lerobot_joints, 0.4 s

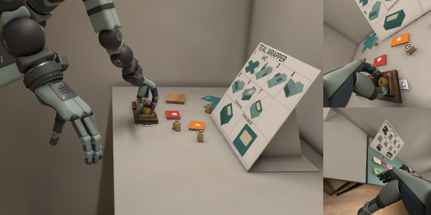R joints 149 65 40 115 69 10 -27, 483 -380 175, 0 0 -100, 94 -34 0, 81, tips 13 -10 103, 18 89 104, 3 90 105, -11 90 102. L joints 136 -12 8 120 31 0 66, 467 245 50, 0 -1 -100, -57 -82 1, 30, tips 13 -20 104, 20 -63 105, 5 -63 105, -8 -34 55. Torso joints 674. Base. Camera 738 -972 461, -17 93 -31, 98 19 4
{"right_j1.pos": 149.3, "right_j2.pos": 64.6, "right_j3.pos": 40.1, "right_j4.pos": 114.8, "right_j5.pos": 68.9, "right_j6.pos": 10.3, "right_j7.pos": -27.5, "right_grip.pos": 100, "right_thumb_x.pos": 12.5, "right_thumb_y.pos": -10.3, "right_thumb_z.pos": 103.3, "right_index_x.pos": 17.8, "right_index_y.pos": 89.0, "right_index_z.pos": 104.3, "right_middle_x.pos": 3.3, "right_middle_y.pos": 89.6, "right_middle_z.pos": 105.3, "right_ring_x.pos": -10.6, "right_ring_y.pos": 89.9, "right_ring_z.pos": 102.2, "left_j1.pos": 135.9, "left_j2.pos": -11.9, "left_j3.pos": 7.7, "left_j4.pos": 120.3, "left_j5.pos": 30.9, "left_j6.pos": 0.1, "left_j7.pos": 65.6, "left_grip.pos": 38, "left_thumb_x.pos": 12.7, "left_thumb_y.pos": -19.8, "left_thumb_z.pos": 103.8, "left_index_x.pos": 19.9, "left_index_y.pos": -62.6, "left_index_z.pos": 105.1, "left_middle_x.pos": 5.3, "left_middle_y.pos": -62.8, "left_middle_z.pos": 104.8, "left_ring_x.pos": -8.3, "left_ring_y.pos": -33.8, "left_ring_z.pos": 54.6, "t1.pos": 673.8, "forward.pos": 0.0, "left.pos": 0.0, "turn_left.pos": 0.0}

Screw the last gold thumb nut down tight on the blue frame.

{"right_j1.pos": 149.3, "right_j2.pos": 64.5, "right_j3.pos": 40.1, "right_j4.pos": 114.8, "right_j5.pos": 69.0, "right_j6.pos": 10.3, "right_j7.pos": -27.5, "right_grip.pos": 100, "right_thumb_x.pos": 12.5, "right_thumb_y.pos": -10.3, "right_thumb_z.pos": 103.3, "right_index_x.pos": 17.8, "right_index_y.pos": 89.0, "right_index_z.pos": 104.3, "right_middle_x.pos": 3.3, "right_middle_y.pos": 89.6, "right_middle_z.pos": 105.3, "right_ring_x.pos": -10.6, "right_ring_y.pos": 89.9, "right_ring_z.pos": 102.2, "left_j1.pos": 134.5, "left_j2.pos": -9.0, "left_j3.pos": 10.2, "left_j4.pos": 120.0, "left_j5.pos": 34.9, "left_j6.pos": 1.3, "left_j7.pos": 64.8, "left_grip.pos": 41, "left_thumb_x.pos": 12.7, "left_thumb_y.pos": -16.4, "left_thumb_z.pos": 104.7, "left_index_x.pos": 19.9, "left_index_y.pos": -61.8, "left_index_z.pos": 104.9, "left_middle_x.pos": 5.3, "left_middle_y.pos": -61.8, "left_middle_z.pos": 105.7, "left_ring_x.pos": -8.6, "left_ring_y.pos": -33.9, "left_ring_z.pos": 55.4, "t1.pos": 673.3, "forward.pos": 0.0, "left.pos": 0.0, "turn_left.pos": 0.0}
